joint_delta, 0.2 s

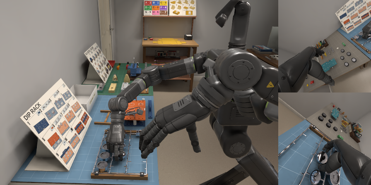R joints 74 10 -90 70 96 -50 -38, 475 102 32, 0 0 -100, 0 100 0, 52, tips 15 13 125, 23 80 125, 6 81 126, -10 40 66, -21 39 60. L joints 64 113 -34 116 106 -75 12, 305 473 370, 0 0 -100, -100 0 0, 96, tips 15 12 123, 21 -106 124, 4 -106 125, -13 -107 122, -28 -104 102. Torso joints 300. Base. Camera 365 869 687, 3 -91 -42, -100 -3 0

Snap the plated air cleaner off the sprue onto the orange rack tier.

R496500499499498503498501t500500500i500500500m500500500r500500500l500500500 L500500499499500500499500 B500500500
